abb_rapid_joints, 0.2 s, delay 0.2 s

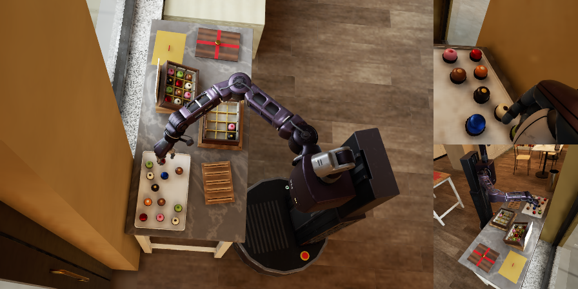R joints 87 60 -96 85 104 -44 0, 559 -247 906, -11 22 -97, 92 39 -1, 21, tips 12 16 104, 13 63 105, 5 36 62, -8 34 55, -18 33 50. Torso joints 624. Base. Camera 610 319 2683, -14 -32 -94, -98 20 8
MoveAbsJ [86.6,60.2,-96.4,85.0,103.7,-44.0,-0.2], vmax, fine, tool0;
g_MoveTo 21.0;
Set_thumb [12.1,16.0,104.1];
Set_index [12.6,62.9,105.0];
Set_middle [5.1,36.2,61.8];
Set_ring [-8.0,33.7,55.1];
Set_little [-17.6,32.9,49.9];
Set_torso [624.4];
Set_base [0.0,0.0,0.0];

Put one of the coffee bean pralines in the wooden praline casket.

MoveAbsJ [82.8,44.5,-93.1,63.5,105.6,-44.2,-4.4], vmax, fine, tool0;
g_MoveTo 21.1;
Set_thumb [12.2,15.8,104.1];
Set_index [12.6,62.8,105.0];
Set_middle [5.1,36.4,61.5];
Set_little [-17.4,33.0,49.6];
Set_base [-0.1,-0.1,0.0];
